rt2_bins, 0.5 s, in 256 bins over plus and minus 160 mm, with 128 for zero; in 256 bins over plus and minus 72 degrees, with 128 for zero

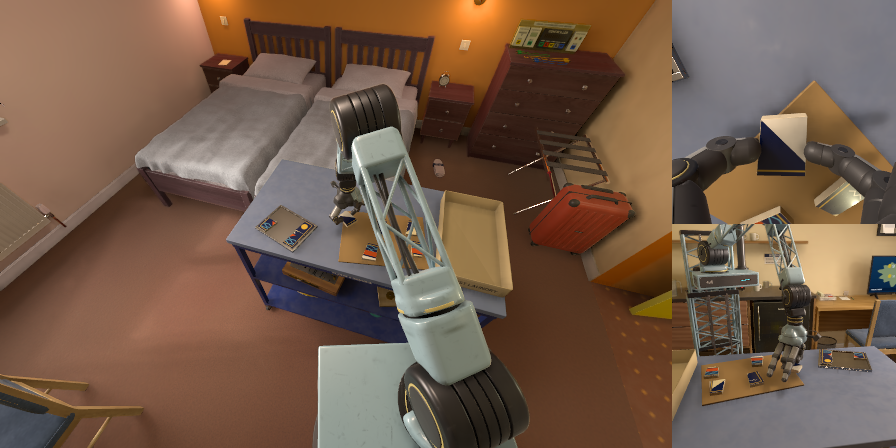R 787 124 891, 1 -3 -100, 55 -83 4, 43, tips 0 -36 159, 30 126 156, 0 31 160, -30 126 155. Base. Camera 16 201 1801, 63 -2 -78, -3 -100 0

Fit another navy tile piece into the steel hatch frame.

0 128 199 133 129 128 200 207 128 128 128 128 128 128 128 128 128 128 128 128 128 128 128
